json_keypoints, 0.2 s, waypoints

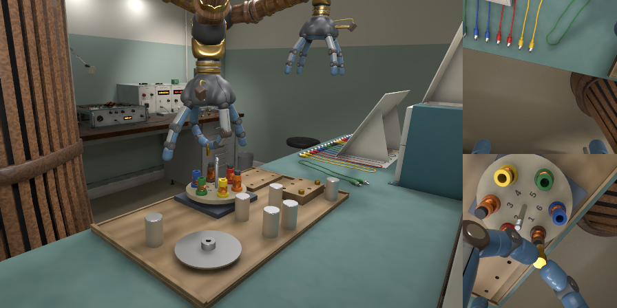R 448 -92 140, 1 1 -100, -70 72 0, 10, tips 0 -15 162, 116 0 177, 0 14 162, -115 0 177. L 777 327 338, 0 0 -100, 37 -93 0, 195, tips 0 110 179, 110 0 179, 0 -110 179, -110 0 179. Camera 548 -838 330, -5 96 -26, 100 6 3
{"right": {"points": [446.8, -92.5, 260.2, 458.2, -102.6, 140.2, 437.5, -81.2, 140.1], "thumb": [0.0, -15.3, 162.4], "index": [115.6, -0.1, 176.5], "middle": [0.0, 14.1, 162.3], "ring": [-115.4, 0.2, 177.4]}, "left": {"points": [777.3, 327.0, 457.9, 817.0, 226.9, 337.9, 737.2, 426.9, 337.9], "thumb": [0.0, 109.7, 178.8], "index": [109.8, 0.0, 178.8], "middle": [0.0, -109.8, 178.8], "ring": [-109.8, 0.0, 178.8]}}

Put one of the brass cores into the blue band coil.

{"right": {"points": [425.1, -109.3, 252.2, 432.5, -116.0, 132.2, 417.4, -102.8, 132.2], "thumb": [0.0, -10.3, 158.4], "index": [115.6, -0.1, 176.4], "middle": [-0.1, 5.8, 156.5], "ring": [-115.7, 0.2, 176.9]}, "left": {"points": [777.4, 326.7, 457.6, 816.2, 226.4, 337.5, 738.4, 427.3, 337.8]}}
